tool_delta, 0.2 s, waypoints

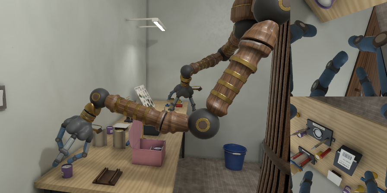R 257 288 1583, -2 86 51, -70 35 -62, 195, tips 0 -110 179, 110 0 179, 0 110 179, -110 0 179. L -339 371 888, -56 83 -7, 82 56 7, 9, tips 0 40 179, 69 0 179, 0 11 158, -74 0 181. Base. Camera 514, 0 14 99, 100 0 0

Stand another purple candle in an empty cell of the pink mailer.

R487463511503495506500t500501500i500500500m500500500r500500500 L540496516500502527498t500500499i500500500m500502499r497500499 B500500500
